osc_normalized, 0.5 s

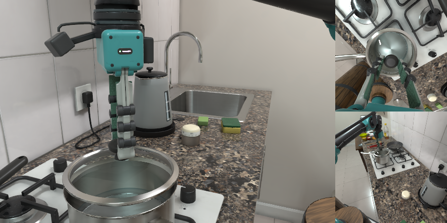R 249 697 213, 0 0 -100, 100 -5 0, 40. Camera -141 791 378, 88 -38 -29, -40 -92 1

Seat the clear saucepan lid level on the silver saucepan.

[0.000, 0.002, -0.102, 0.000, 0.000, 0.000, 1.00]
